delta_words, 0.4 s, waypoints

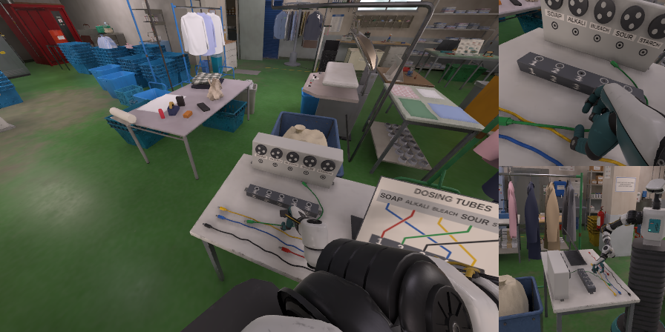R 148 661 370, -40 90 16, 37 0 93, 12, tips 18 28 107, 17 66 108, 6 44 75, -10 40 66, -21 39 60. Base. Head -36 42. Camera 1518, 0 67 74, 100 0 0

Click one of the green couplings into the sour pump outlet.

R right 8 down 38 near 1 tipaway 0 close 1t500500500i500500501m500500500r500500500l500499500
